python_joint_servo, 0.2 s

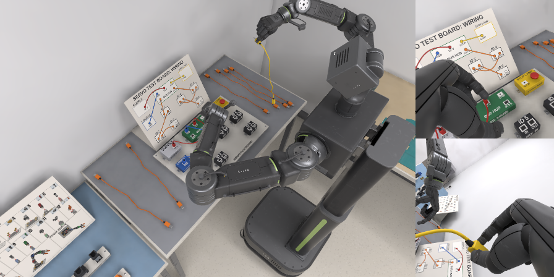R joints 93 67 -71 109 131 -48 -47, 490 -151 1273, 33 45 -83, 12 86 51, 2, tips 12 28 104, 13 47 106, 6 38 53, -8 35 47, -18 35 43. L joints 90 61 -96 124 62 -47 75, 485 120 1060, -7 -42 -91, -99 13 1, 22, tips 12 -15 104, 13 -63 106, 6 -37 62, -9 -34 55, -18 -33 50. Torso joints 790. Base. Camera -21 725 2067, 37 -40 -84, -75 -66 -2
right.servo_j([1.631, 1.173, -1.235, 1.905, 2.287, -0.844, -0.814])
right.gripper.move(0.002)
right.move_thumb(0.012, 0.028, 0.104)
right.move_index(0.013, 0.047, 0.106)
right.move_middle(0.006, 0.038, 0.053)
right.move_ring(-0.008, 0.035, 0.047)
right.move_little(-0.018, 0.035, 0.043)
left.servo_j([1.569, 1.064, -1.682, 2.172, 1.077, -0.828, 1.312])
left.gripper.move(0.022)
left.move_thumb(0.012, -0.015, 0.104)
left.move_index(0.013, -0.063, 0.106)
left.move_middle(0.006, -0.037, 0.062)
left.move_ring(-0.009, -0.034, 0.055)
left.move_little(-0.018, -0.033, 0.050)
torso.move(0.790)
base.move(0.000, 0.000, 0.000)

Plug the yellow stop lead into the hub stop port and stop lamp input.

right.servo_j([1.694, 1.056, -1.199, 1.762, 2.345, -0.878, -0.833])
right.gripper.move(0.000)
right.move_thumb(0.015, 0.048, 0.097)
right.move_index(0.017, 0.028, 0.097)
right.move_ring(-0.009, 0.034, 0.048)
right.move_little(-0.018, 0.034, 0.043)
left.servo_j([1.523, 0.820, -1.687, 2.126, 0.869, -0.919, 1.588])
torso.move(0.788)
